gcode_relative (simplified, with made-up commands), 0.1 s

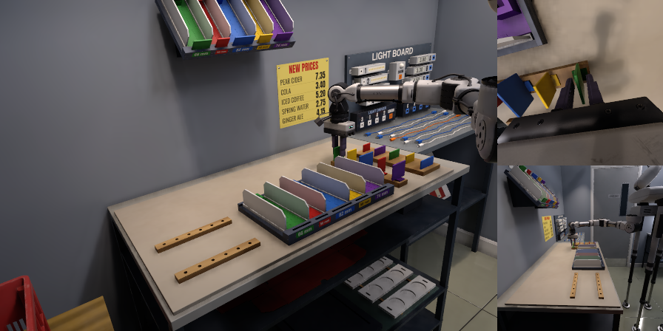R 816 -143 61, -1 0 -100, 100 1 -1, 24. Base. Camera -8 740 484, 81 -47 -36, -53 -84 -9

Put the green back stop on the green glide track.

G91 G1 X-0.2 Y-0.1 Z-3.1
